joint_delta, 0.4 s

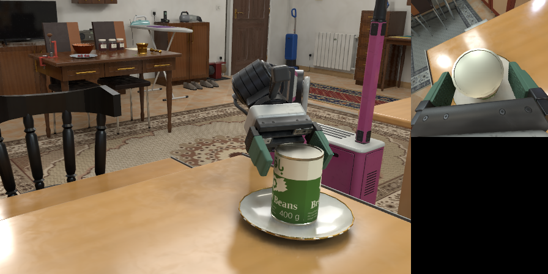R joints -38 101 145 163 36 -50 -42, 651 671 195, 30 81 -50, 94 -35 0, 94. Camera 1162 1088 433, -59 -75 -30, -78 62 1

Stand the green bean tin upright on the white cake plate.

R521547484484497450514500
